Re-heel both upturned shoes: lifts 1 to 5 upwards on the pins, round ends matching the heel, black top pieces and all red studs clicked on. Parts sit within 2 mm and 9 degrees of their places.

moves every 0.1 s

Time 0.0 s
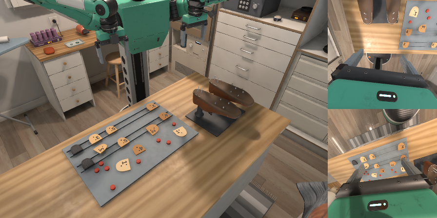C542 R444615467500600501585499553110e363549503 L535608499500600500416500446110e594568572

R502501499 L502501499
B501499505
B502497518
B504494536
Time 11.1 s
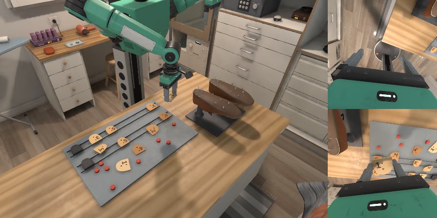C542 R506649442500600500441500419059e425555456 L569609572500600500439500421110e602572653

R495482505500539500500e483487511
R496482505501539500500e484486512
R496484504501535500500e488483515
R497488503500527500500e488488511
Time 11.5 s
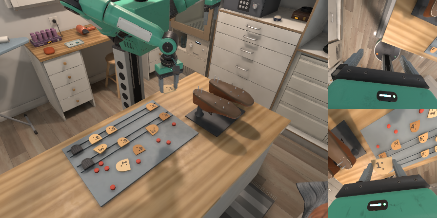C542 R503641445500600500408500462059e421551460 L569609572500600500439500421110e602572653

R498493502500518500500e486497505
R499498500501509500500e489499502
R500501498
hold
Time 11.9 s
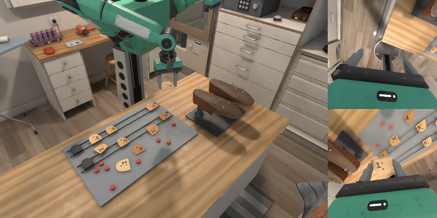C542 R503638446500600500402500478059e419551459 L569608572500600500439500421110e602572653

hold
B500500501
B499500508
B497501520
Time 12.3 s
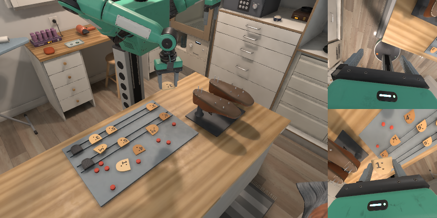C542 R504638446500600500403500477059e420551459 L569609573500600500440500420110e601572654

B495501536
B492502549
B490502561
B489503569
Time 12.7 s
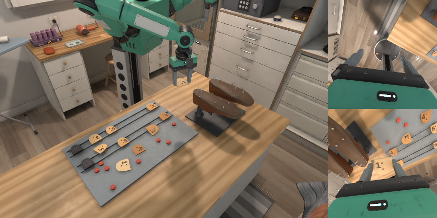C542 R522638455500600500406500465059e435551457 L570609589500600500450500413110e592571673

B488502576
B488502577
B489502575
B490502570
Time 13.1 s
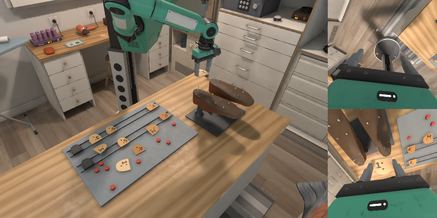C542 R548638476500600500416500445059e463552459 L566609617500600500470499404110e569571704

B491502563
B493502551
B495501539
B497501525
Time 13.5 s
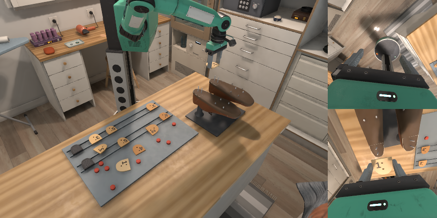C542 R564638494500600500426500433059e483552464 L560609636500600499486499401110e549571722

B499500511
hold
hold
hold
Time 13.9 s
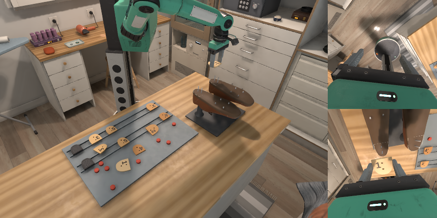C542 R566638496500600500427500431059e485552465 L559609638500600500488500401110e547571724

hold
hold
hold
hold
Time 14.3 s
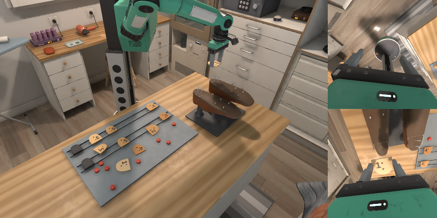C542 R566638496500600500427500431059e485552465 L559609639500600500488500401110e547571724

R501507498
R500511498
R500512499
R501511499
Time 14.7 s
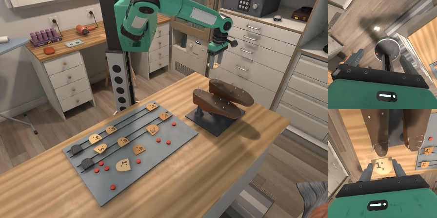C542 R565641496500600500427500432059e486552464 L559609638500600500488500401110e547571724

R501509499
R501507499
hold
hold
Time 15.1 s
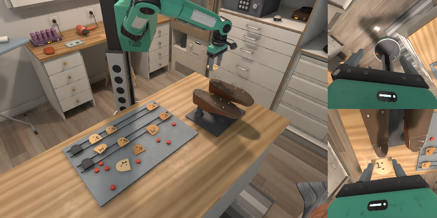C542 R565643496500600500427500431059e487553464 L559609638500600500488500401110e547571724

hold
R506507494500501501500
R511512490
R513516488501500501500
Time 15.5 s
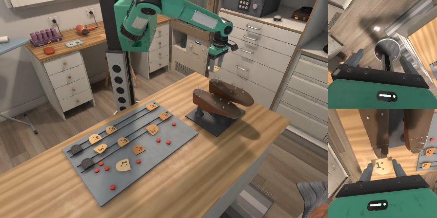C542 R567645494499600500427499432059e489554464 L559609638500600500488500401110e547571724

R513516488501500501500
R509516491
R506514495
R503511497
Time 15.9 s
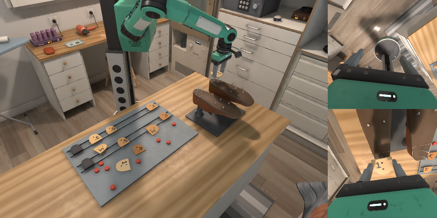C542 R570651491498600501427499432059e493557464 L559609638500600500488500401110e547571724

R502510498
R502510499
R502511499
R502514499
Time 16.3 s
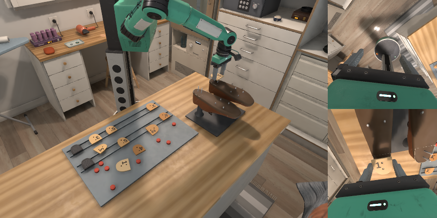C542 R571655491498600501427499432059e495558464 L559609638500600500488500401110e547571724

R501517498
R501517498
R502515499
R502510499
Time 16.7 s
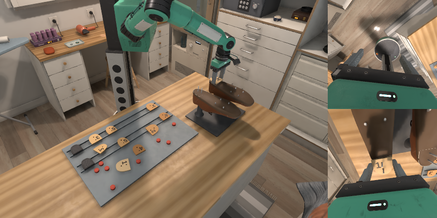C542 R570661491498600501427499432059e497560464 L559609638500600500488500401110e547571724

hold
hold
R501502498500500500510
hold
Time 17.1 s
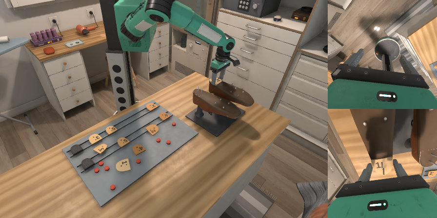C542 R570661491498600501427499432069e497560464 L559609638500600500488500401110e547571724

hold
hold
R502500499
R501493499
R499484499500500500503
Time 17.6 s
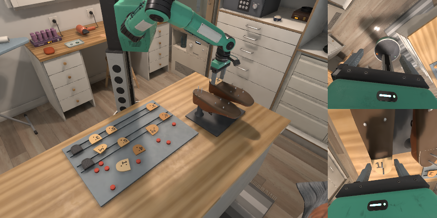C542 R571660491498600501427499432069e497559464 L559609638500600500488500401110e547571724

R487477497e474488496
R473475494
R459485491
R451497489500501500500
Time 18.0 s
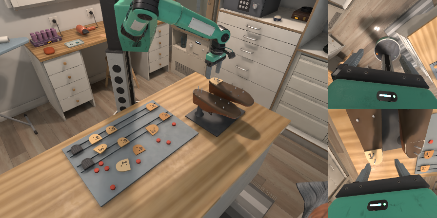C542 R560651489499600501427500432072e482557460 L559609638500600500488499401110e547571724

R449509489
R449514490
R450519490
R450522490
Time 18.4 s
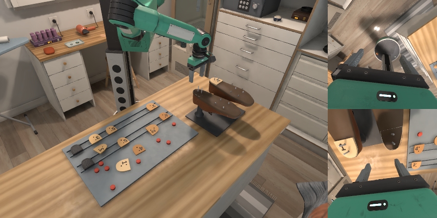C542 R538655486499600501426500433072e461564453 L559609638500600500488500401110e547571724

R451524490e453502500
R451525491499501501500e459488509
R451526490e463478516
R452526491e468475519
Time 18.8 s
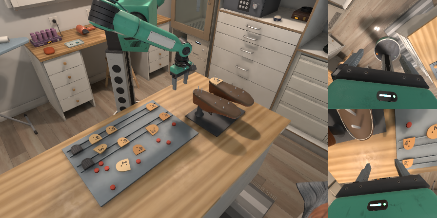C542 R517664483499600500425500433072e444564454 L559609638500600500488500401110e547572724

R453526490500501500500e472473521
R452527490
R453528490
R455528491
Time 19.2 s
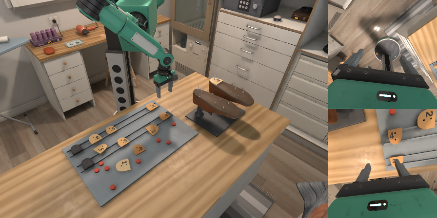C542 R497675480500600501425500434072e435556460 L559609638500600500488500401110e547571724

R459530491
R465531492
R478528494
R491522496
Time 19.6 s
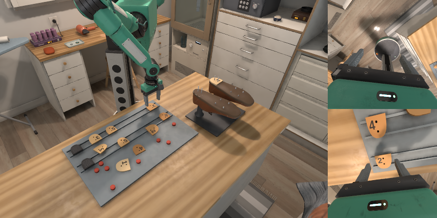C542 R482686478500600501425500434072e434556461 L559609638500600500488500401110e547571724

R499513497
hold
hold
hold
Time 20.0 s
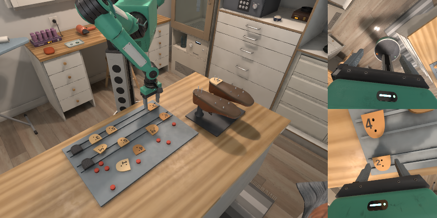C542 R482689478499600501425500434072e435559459 L559609638500600500488500401110e547571724

R501501499500501500500
R501502498
R502507498
R502511499
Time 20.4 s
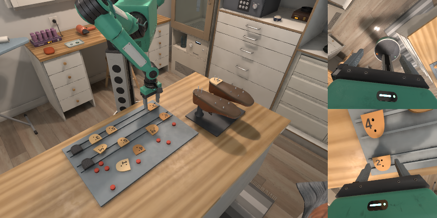C542 R482690478500600500424500435072e435560458 L559609638500600500488500401110e547571724

R502513499
R501512498
hold
R501503498
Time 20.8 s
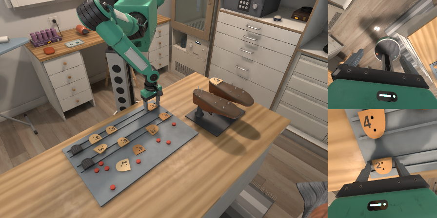C542 R482694478500600501424500435072e436564456 L559609638500600500488500401110e547571724

hold
R501502498500500500474
R501502498
hold
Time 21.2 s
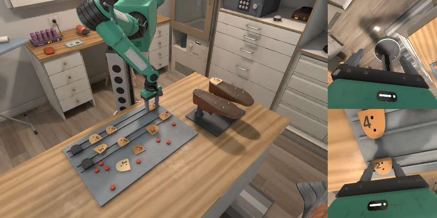C542 R482694478500600500424500435056e436564456 L559609638500600500488500401110e547571724

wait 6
R501501497
hold
hold
hold
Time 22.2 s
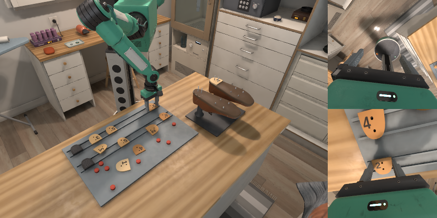C542 R482694477500600500424500435056e436564456 L559609638500600500488500401110e547571724

R502492499
R505482500
R517473503
R531469506
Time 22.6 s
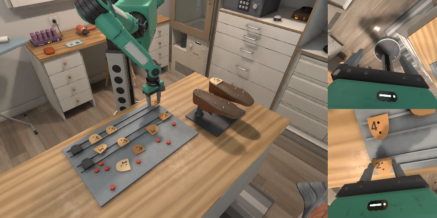C542 R487686479500600500424500435056e435559459 L559609639500600500488500401110e547571724

R542469507501499501500e501492505
R548472508
R550475509500499500500
R551475510 L501501498
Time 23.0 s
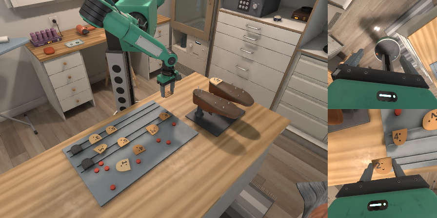C542 R506673482499600500425499434056e438562456 L559609638500600500488500401110e547572724

R551475510
R550476510
R548478510501499500500
R545480509e530518490
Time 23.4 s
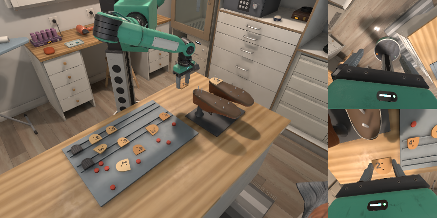C542 R526663487498600500426499433056e448575448 L559609638500600500488500401110e547572724

R544480508e534500498
R545479509e538479507
R547478510500499499500
R549477511
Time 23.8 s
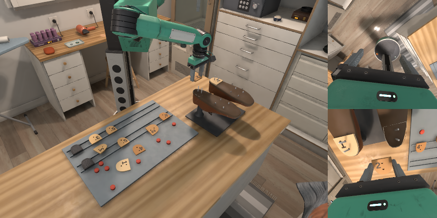C542 R544654490498600500426499433056e465570450 L559609638500600500488500401110e547572724

R551476511
R549477510501499499500
R544480509
R532487506
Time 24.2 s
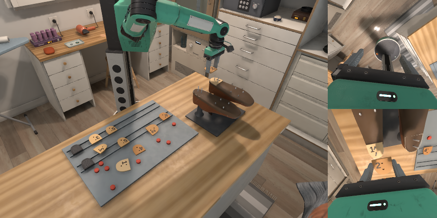C542 R563644494499600500426499432056e482560458 L559609638500600500488500401110e547571724

R521494503
R510501500
R503504499
R501504498
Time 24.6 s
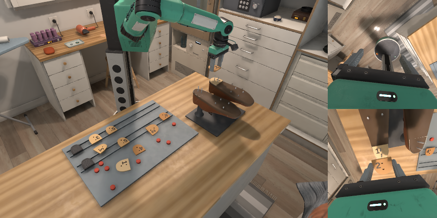C542 R566644495499600501426500432056e487558461 L559609638500600500488500401110e547571724

hold
hold
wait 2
R506508495
R510514491
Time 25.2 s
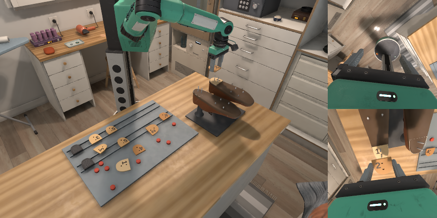C542 R567645494499600500426500432056e487559461 L559609638500600500488500401110e547571724

R512518490
R511517491
R507515494
R503513497
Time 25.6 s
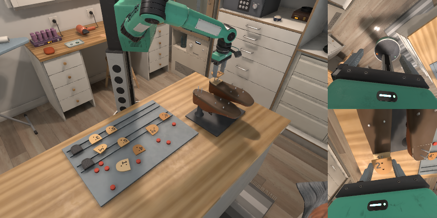C542 R570651491499600501426500432056e492561461 L559609638500600500488500401110e547571724

R501511498e500500500
R502510498
R502512498
R502515499
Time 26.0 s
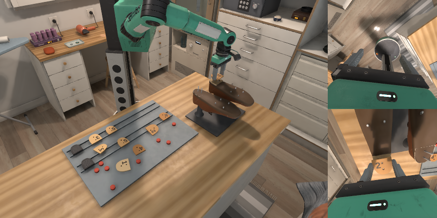C542 R570655491499600500426500432056e493563460 L559609638500600500488500401110e547571724

R501517499
R501516499
R501510499
hold
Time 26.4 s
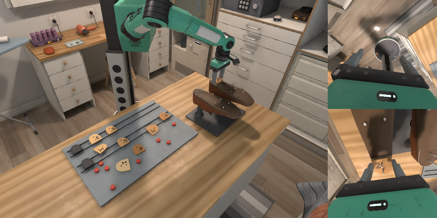C542 R570660491499600500426500432056e495564460 L559609638500600500488500401110e547571724

R502502499
hold
R502502499500500500510
hold
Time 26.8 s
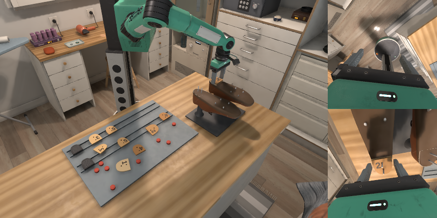C542 R570660491499600500426500432066e495564460 L559609638500600500488500401110e547571724

hold
hold
R501500499
R501493499
R498484497500500500503
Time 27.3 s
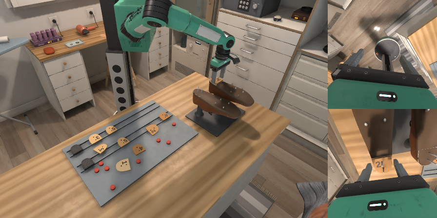C542 R570658491499600500426500432066e494564460 L559609638500600500488500401110e547571724

R487477490
R473476482499499499500
R462484475498499499500e446504481
R455494471498499499500
